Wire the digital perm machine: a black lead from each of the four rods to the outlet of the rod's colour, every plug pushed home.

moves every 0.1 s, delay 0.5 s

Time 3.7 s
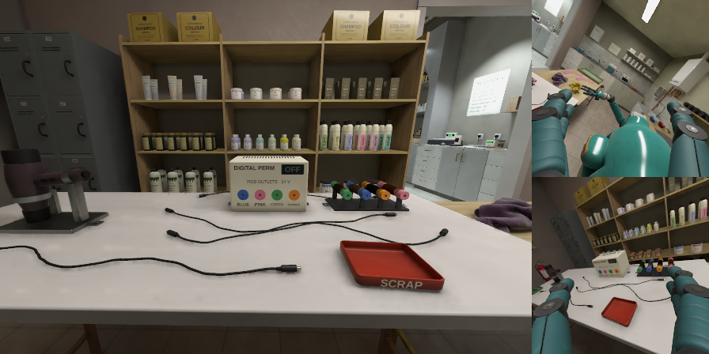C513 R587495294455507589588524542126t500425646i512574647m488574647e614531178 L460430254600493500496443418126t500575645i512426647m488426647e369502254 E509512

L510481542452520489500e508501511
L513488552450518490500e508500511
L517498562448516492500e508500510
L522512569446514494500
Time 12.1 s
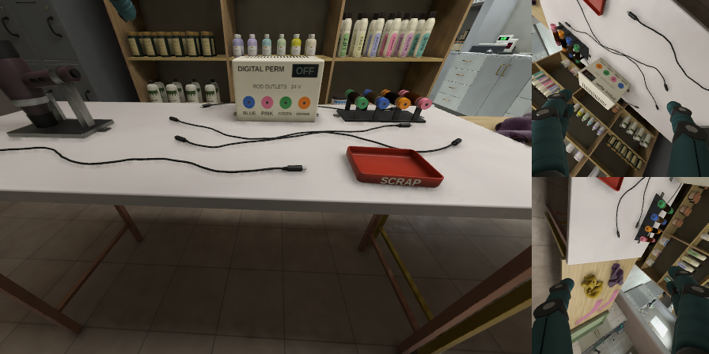C536 R598479297528570566464444574126t500425646i512574647m488574647e621422197 L479481320527570565421556473126t500575645i512426647m488426647e390459287 E511535

B550527485
B554529484
B555530484
B553529485
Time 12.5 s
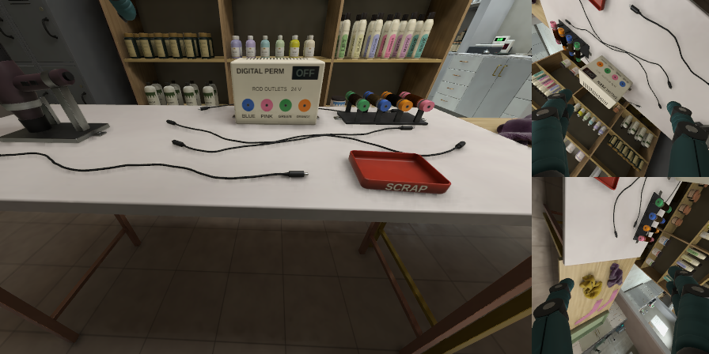C536 R598479297528569567464443574126t500425646i512574647m488574647e621422196 L479481320527570566421556473126t500575645i512426647m488426647e390460285 E511535

L500500500 B548526486
B542523487
B533518490
B522512493
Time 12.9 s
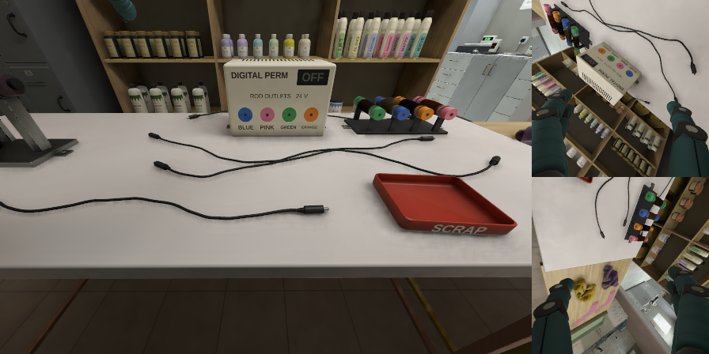C536 R598479297528569566464444574126t500425646i512574647m488574647e622422194 L479481320527570565421556473126t500575645i512426647m488426647e391460283 E511535

B510506497
hold
hold
hold
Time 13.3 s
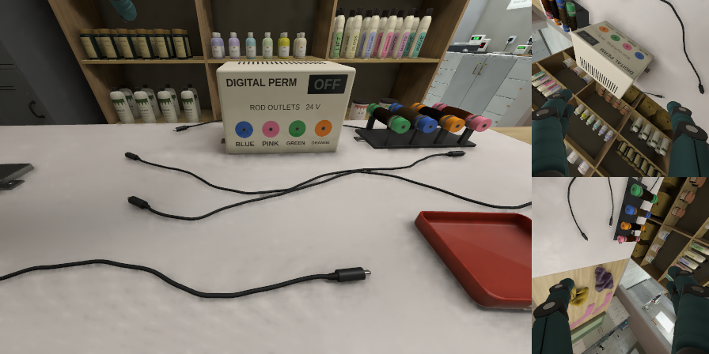C536 R598479297528570566464444574126t500425646i512574647m488574647e622422195 L479481320528571565421556473126t500575645i512426647m488426647e390459284 E511535

hold
hold
hold
hold
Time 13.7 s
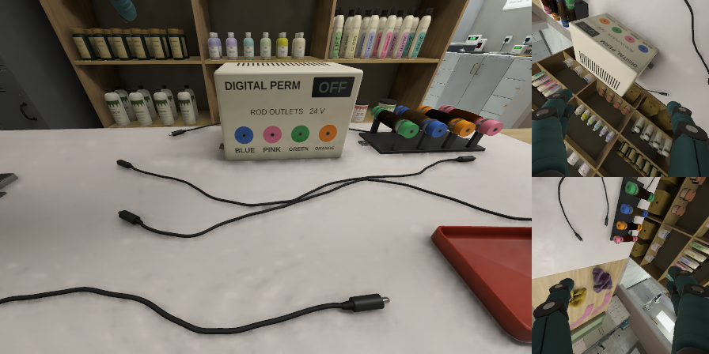C536 R598479297528570566464444574126t500425646i512574647m488574647e621422196 L479481320528571565421556473126t500575645i512426647m488426647e390459286 E511535

L497503501495499502500t500494500i500506500m500506500
L493508503489497504500t500488500i500512500m500512500
L488515505482495506500t500489500i500512500m500512500
L482521507477493508500t500490500i500511500m500511500
